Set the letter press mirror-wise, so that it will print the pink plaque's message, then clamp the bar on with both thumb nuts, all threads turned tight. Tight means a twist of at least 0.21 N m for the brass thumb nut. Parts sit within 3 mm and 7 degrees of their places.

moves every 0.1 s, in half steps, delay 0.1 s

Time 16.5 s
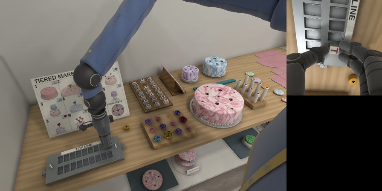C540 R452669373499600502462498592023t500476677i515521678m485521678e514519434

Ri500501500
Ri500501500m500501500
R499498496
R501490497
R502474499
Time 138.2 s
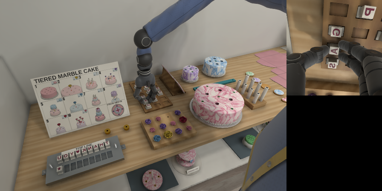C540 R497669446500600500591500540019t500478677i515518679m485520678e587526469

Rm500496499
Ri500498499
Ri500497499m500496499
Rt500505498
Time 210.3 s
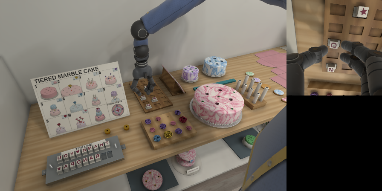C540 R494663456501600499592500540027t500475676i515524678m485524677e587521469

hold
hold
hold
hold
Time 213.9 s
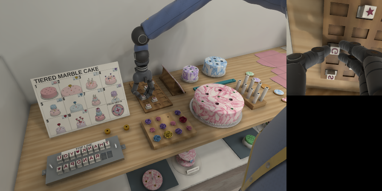C540 R493668456500600500591500541016t500481676i515519678m485520678e586525469

R501436458500516500500
R502446423499530498500e493484498
R499464393499544498500e471492495
R492484372501552497500
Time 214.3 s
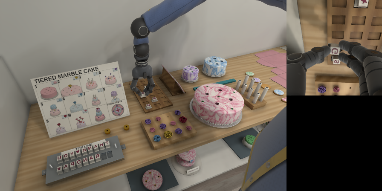C540 R493657447499600500596501530016t500481676i515519678m485520678e588520469

R479496370499554498500
R464500375499556498500e419522482
R446498379499558498500e402520475
R434496382499556498500e396522471
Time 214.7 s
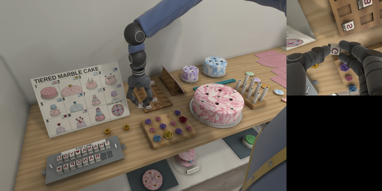C540 R489655421500600501600500491016t500481676i515519678m485520678e574523467

R431496386497556499500
R431498386498556501500e397524460
R432498388500556500500e394522452
R429496386500556500500e394524446
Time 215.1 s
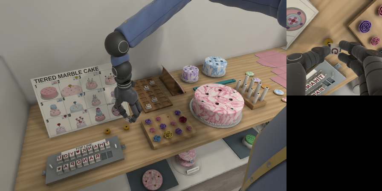C540 R475655397501600500587499451016t500481676i515519678m485520678e551527459

R429498386498556501500e399528442
R431500390498554501500e407526442
R436506395498550501500e405502434
R446520412498538501500e420498440
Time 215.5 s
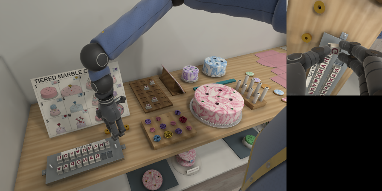C540 R460656374501600499561498421016t500481676i515519678m485520678e529531447

R461532437500524500500
R479544463
R493536483
R501520496499500503500
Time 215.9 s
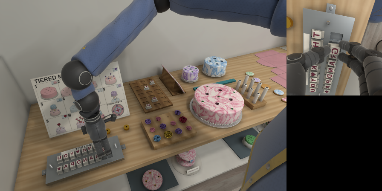C540 R451662359502600499544498410016t500481676i515519678m485520678e515534436

R501506497
R499498498
hold
hold
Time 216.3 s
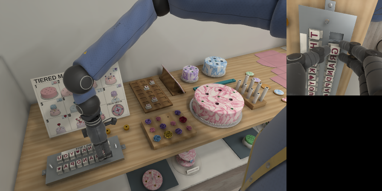C540 R451665359501600498544498410016t500481676i515519678m485520678e515536435

R499500498500506500500
R499504498497510499500
R499508498
R499508498
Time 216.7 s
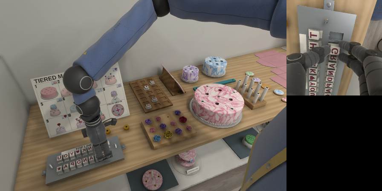C540 R450666359501600497541497409016t500481676i515519678m485520678e515537436

R501510496
R501508496
R501506497
hold
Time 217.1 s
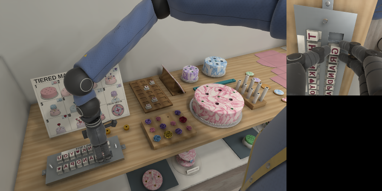C540 R450668359501600497540496408016t500481676i515519678m485520678e515539435

hold
hold
hold
hold
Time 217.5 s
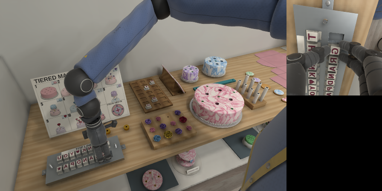C540 R450669359501600497540496409016t500481676i515519678m485520678e515540436

R501498497t500504499i500495498
hold
hold
Rt500502499i500498499m500498499
R501496497t500501500i500501500m500501500
